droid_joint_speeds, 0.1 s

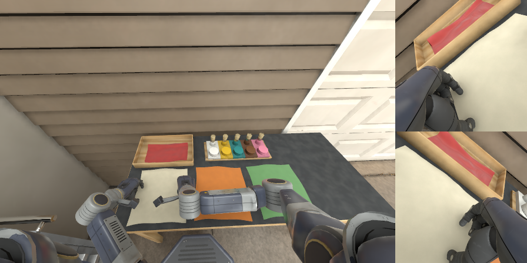R joints 16 39 -104 102 0 -84 90, 353 63 15, 1 9 -100, 99 10 2, 30, tips 15 16 124, 15 77 125, 6 43 74, -10 40 66, -22 39 59. L joints 71 -20 -29 117 23 -78 -51, 351 265 16, 1 -8 -100, -99 11 -2, 29, tips 15 -16 124, 15 -77 126, 7 -44 75, -10 -40 66, -21 -39 60. Torso joints 609. Base. Camera 113 -3 672, 70 -3 -72, -4 -100 0

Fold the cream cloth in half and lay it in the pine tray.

[-0.04, -0.01, 0.02, -0.07, -0.01, 0.04, 0.00, 0.69, 0.000, 0.000, 0.000, 0.000, 0.000, 0.000, 0.000, 0.000, 0.000, 0.000, 0.000, 0.000, 0.000, 0.000, 0.000, 0.00, 0.02, 0.01, -0.07, 0.02, 0.04, -0.03, 0.70, 0.000, 0.000, 0.000, 0.000, 0.000, 0.000, 0.000, 0.000, 0.000, 0.000, 0.000, 0.000, 0.000, 0.000, 0.000, -0.001, 0.000, 0.000, 0.00]
